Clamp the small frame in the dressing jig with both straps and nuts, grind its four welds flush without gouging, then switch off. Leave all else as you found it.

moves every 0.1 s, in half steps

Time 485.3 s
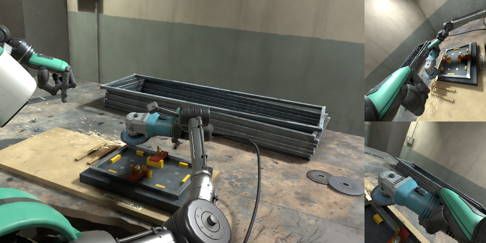C519 R502596486484590541510460591018t518530621i520570623m504558621r488564620l473569609e508584363 L421567479523597508408524470000t521456580i518455624m506456574r490460566l477462560e319560436

hold
R497490497
R497490500
R496490501
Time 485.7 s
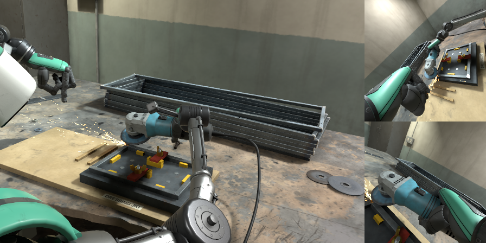C519 R502596486484590541510460591018t518530621i520570623m504558621r488564620l473569609e508584363 L421567479523597508408524470000t521456580i518455624m506456574r490460566l477462560e319560436

R497490503
R496490501
R497488500
R497488500
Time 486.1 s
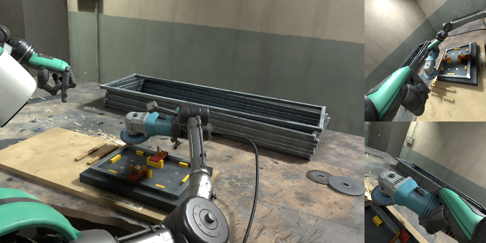C519 R502596487484590541510460591018t518530621i520570623m504558621r488564620l473569609e508584364 L421567479523597508408524470000t521456580i518455624m506456574r490460566l477462560e319560436

hold
R497490497
hold
hold
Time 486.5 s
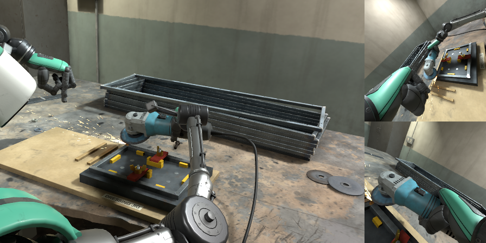C519 R502596487484590541510460591018t518530621i520570623m504558621r488564620l473569609e507584364 L421567479523597508408524470000t521456580i518455624m506456574r490460566l477462560e319560436

hold
hold
hold
hold
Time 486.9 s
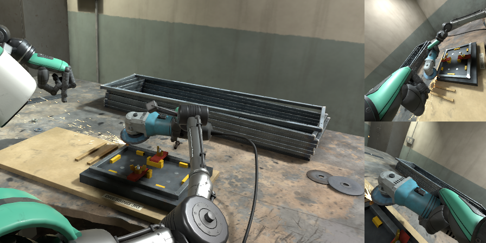C519 R502596487484590541510460591018t518530621i520570623m504558621r488564620l473569609e507584364 L421567479523597508408524470000t521456580i518455624m506456574r490460566l477462560e319560436

hold
hold
hold
hold
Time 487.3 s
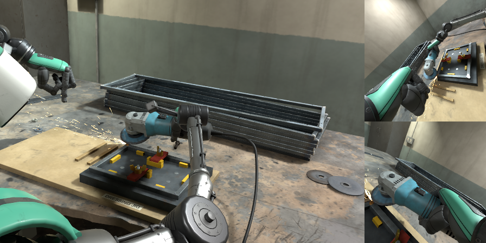C519 R502596487484590541511460591018t518530621i520570623m504558621r488564620l473569609e507584364 L421567479523597508408524470000t521456580i518455624m506456574r490460566l477462560e319560436

R498490494
R496490493502500499500
R498490491
R499490493
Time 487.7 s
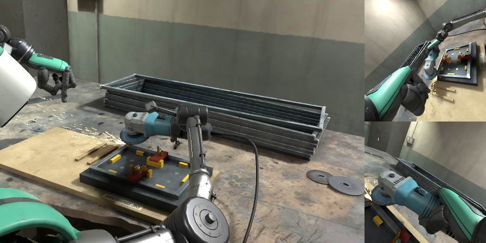C519 R502596487484590541510460591018t518530621i520570623m504558621r488564620l473569609e508584364 L421567479523597508408524470000t521456580i518455624m506456574r490460566l477462560e319560436

R501492492
hold
R500490494
hold
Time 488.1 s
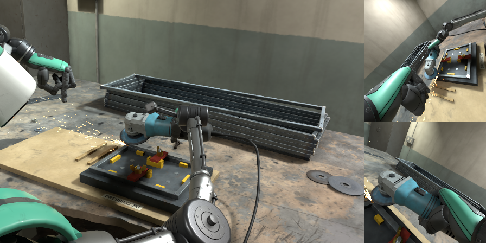C519 R502596486484590541510460591018t518530621i520570623m504558621r488564620l473569609e508585363 L421567479523597508408524470000t521456580i518455624m506456574r490460566l477462560e319560436

hold
hold
Rt498532487
hold
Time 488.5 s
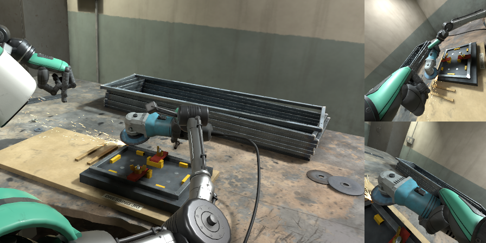C519 R502596486484590541510460591018t517530621i520570623m504558621r488564620l473569609e508585363 L421567479523597508408524470000t521456580i518455624m506456574r490460566l477462560e319560435

hold
hold
hold
hold
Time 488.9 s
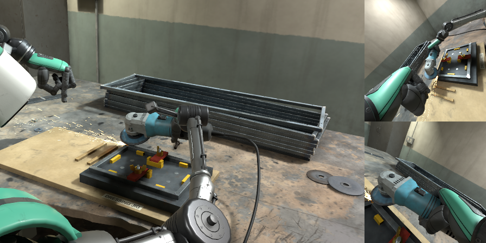C519 R502596486484590541510460591018t517530621i520570623m504558621r488564620l473569609e508585363 L421567479523597508408524470000t521456580i518455624m506456574r490460566l477462560e319560436

hold
hold
hold
hold
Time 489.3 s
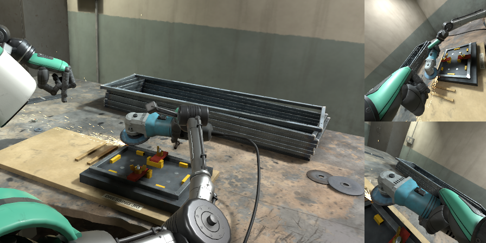C519 R502596486484590541510460591018t517530621i520570623m504558621r488564620l473569609e508585363 L421567479523597508408524470000t521456580i518455624m506456574r490460566l477462560e319560436

R497490497
R497490500
R496490501
R497490503
